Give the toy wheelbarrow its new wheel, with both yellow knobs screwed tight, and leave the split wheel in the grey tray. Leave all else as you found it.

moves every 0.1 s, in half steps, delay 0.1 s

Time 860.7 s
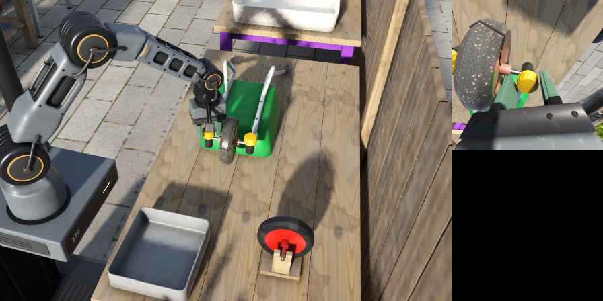C542 R488722504500600500400500493043e426626469

R500500500502610501500
R500500500502610501500
R501500498500610500500
R500500500500610500500
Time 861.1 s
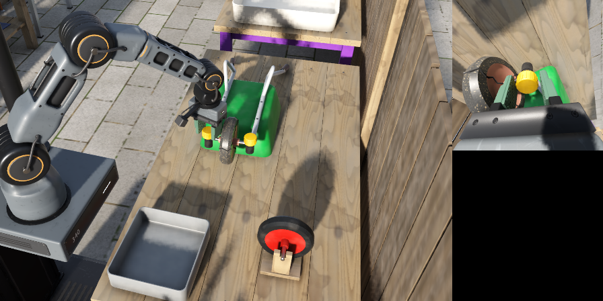C542 R488722504500600500428500569043e426626468

R500500500500610500500
R500500500500610500500
R500500500500610500500
R500500500502612501500
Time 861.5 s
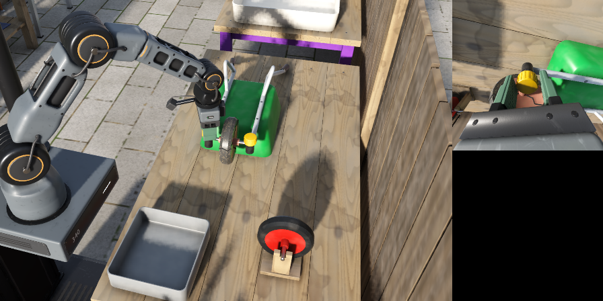C542 R488722504500600500503500600043e426626469

R500498500502610501500
R500498500500608500500
R500500500500610500500
R498500499500612500500
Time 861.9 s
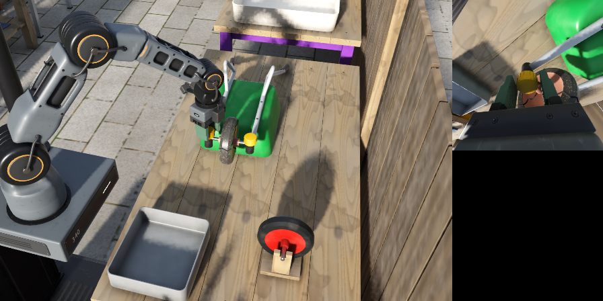C542 R488722504500600500577500564043e426626468

R499500497500608500500
R500500500500610500500
R500500500500612500500
R500500500500610500500
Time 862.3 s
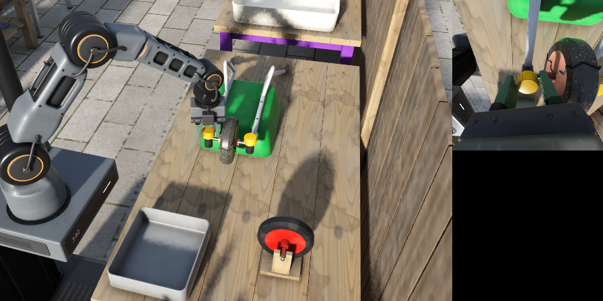C542 R488722504500600500599500486043e426626468

R500500500500608500500
R500500500500602500500
R500500500500564500500
R500500500500522500500
